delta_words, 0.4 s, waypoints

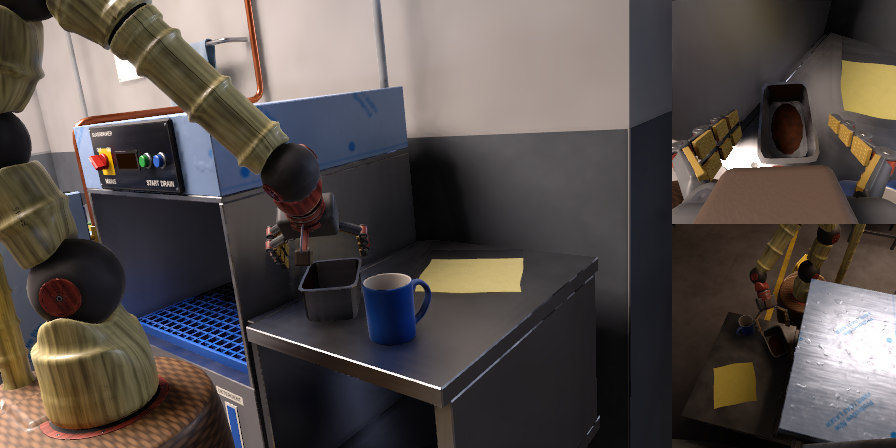R -56 287 978, 7 67 74, 99 1 -10, 132. Camera 1298, -3 23 97, 99 12 0

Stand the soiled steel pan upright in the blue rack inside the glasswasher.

R right 2 down 31 away 1 tipaway 0
